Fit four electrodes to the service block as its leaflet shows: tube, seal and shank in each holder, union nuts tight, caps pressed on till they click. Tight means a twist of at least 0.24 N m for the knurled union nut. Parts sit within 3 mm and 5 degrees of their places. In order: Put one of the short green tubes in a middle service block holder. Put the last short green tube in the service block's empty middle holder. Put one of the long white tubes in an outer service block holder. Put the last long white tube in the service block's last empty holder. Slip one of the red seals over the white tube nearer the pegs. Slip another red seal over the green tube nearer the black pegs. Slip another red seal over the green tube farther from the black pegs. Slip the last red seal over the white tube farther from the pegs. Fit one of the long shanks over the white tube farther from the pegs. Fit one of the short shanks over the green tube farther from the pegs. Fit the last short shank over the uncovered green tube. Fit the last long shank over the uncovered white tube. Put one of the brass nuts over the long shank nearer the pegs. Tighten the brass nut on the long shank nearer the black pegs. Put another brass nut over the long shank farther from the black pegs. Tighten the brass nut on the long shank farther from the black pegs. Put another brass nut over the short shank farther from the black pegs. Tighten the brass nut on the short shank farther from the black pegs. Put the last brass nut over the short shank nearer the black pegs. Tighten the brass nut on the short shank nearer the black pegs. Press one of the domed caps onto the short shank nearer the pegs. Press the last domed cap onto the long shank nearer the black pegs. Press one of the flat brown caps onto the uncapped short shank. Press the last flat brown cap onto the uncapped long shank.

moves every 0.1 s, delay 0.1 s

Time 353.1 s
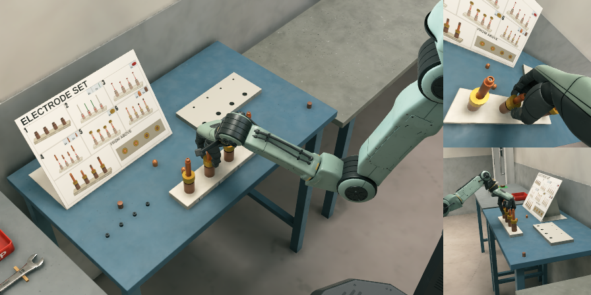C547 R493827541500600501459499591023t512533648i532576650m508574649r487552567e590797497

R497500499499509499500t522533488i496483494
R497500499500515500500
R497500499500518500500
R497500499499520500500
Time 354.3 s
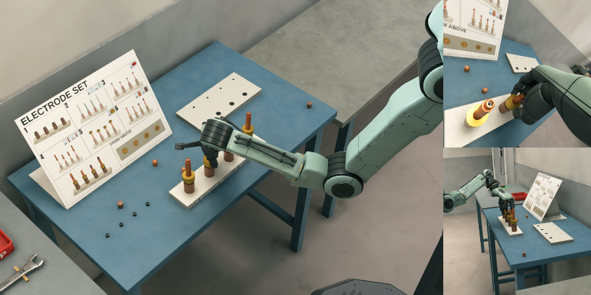C547 R494827541500600501500499600019t508535647i532576650m507571647r487552567e580794497

hold
Rt502500500i500501500
Rt502500500i500501500m500500499
Rt503498500i500503500m500502500
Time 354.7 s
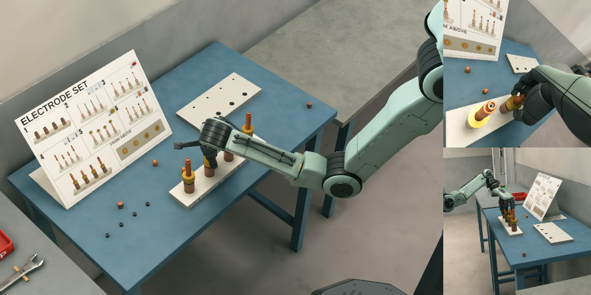C547 R493827541500600501501499600024t506532647i532578650m507574648r487552567e579793497

Rt506495501i500506500m501507500r500498503
Rt511494501i500506500m501511501r500497507
Rt512495501i499504500m501511501r500497508
Rt506499501i499502500m501505501r500499507
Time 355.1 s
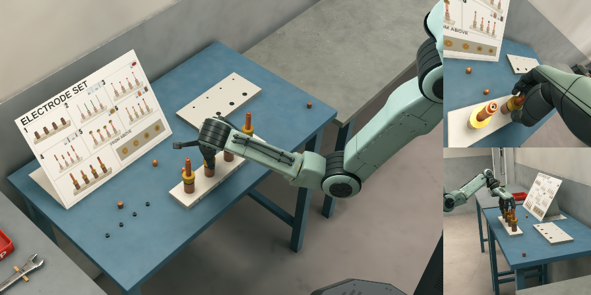C547 R493827541500600500500500600036t513527648i532583650m508582648r487550571e579793497

Rm500500501r500500505
R501500499500497500500t500502500
R500501499500484499500t500501500r500500502
R500501500500469499500
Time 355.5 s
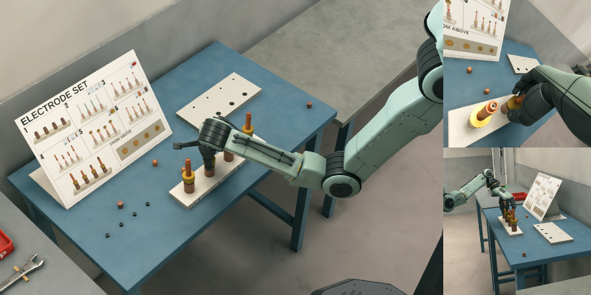C547 R493827541500600500498500600041t519526649i531585650m508586650r487549578e579794497

R501499501500464500500
R501499500500464501500
R500500500499465501500
R500500500499467501500
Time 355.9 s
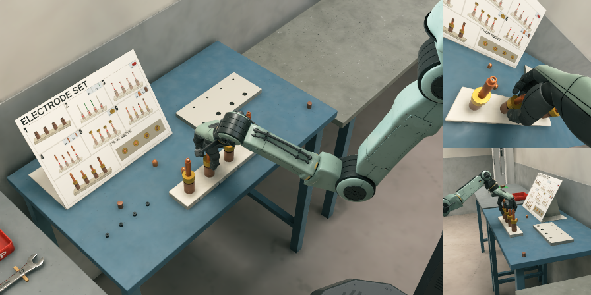C547 R493827541501600500450500587040t519526648i531585650m508586650r487549579e590797497

R500500500500468501500
R500500500500469501500
R501500501500470501500
R501499501500470500500
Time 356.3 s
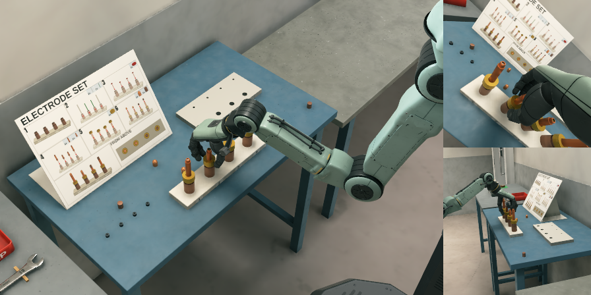C547 R493827541501600500415500553040t519526648i531585650m508586650r487549579e596799499

R500499500499469500500
R499500500499469500500
R500500501499468500500
R500499501499467500500
